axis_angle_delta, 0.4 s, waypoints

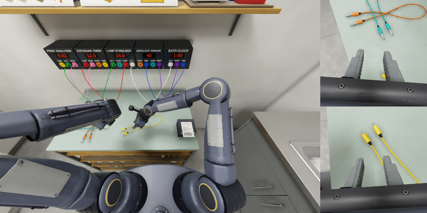R 418 173 112, 2 57 -82, 100 -4 0, 33. L 364 321 229, 24 55 -80, 92 -40 0, 33. Base. Head 0 50. Camera 49 1 740, 64 0 -77, 0 -100 0

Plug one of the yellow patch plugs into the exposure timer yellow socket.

right position: -0.1 7.4 -4.6; rotation: 0.00 0.01 1.00 17.4
left position: -3.3 -0.3 -3.3; rotation: -0.10 0.03 0.99 8.6
base: 0.0 0.0 0.0
